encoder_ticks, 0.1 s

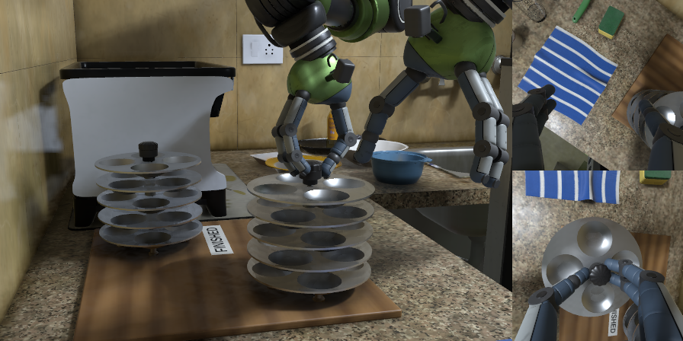R joints -40 29 67 28 -112 37, 482 186 1031, 17 24 -96, 98 6 19, 20, tips 0 -18 144, 12 18 146, -12 20 146. L joints 36 -5 117 43 -99 83, 453 392 1078, 31 15 -94, 42 -91 -1, 120, tips 0 69 145, 12 -68 147, -12 -68 147. Torso joints 828. Camera 769 871 1188, -28 -93 -22, -96 29 0
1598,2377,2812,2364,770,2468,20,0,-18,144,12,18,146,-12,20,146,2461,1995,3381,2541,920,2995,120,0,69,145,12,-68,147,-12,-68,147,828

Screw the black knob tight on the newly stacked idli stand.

1588,2329,2877,2408,896,2732,5,0,-8,141,12,9,143,-12,9,143,2461,1996,3381,2541,920,2996,120,0,69,146,12,-68,147,-12,-68,147,828
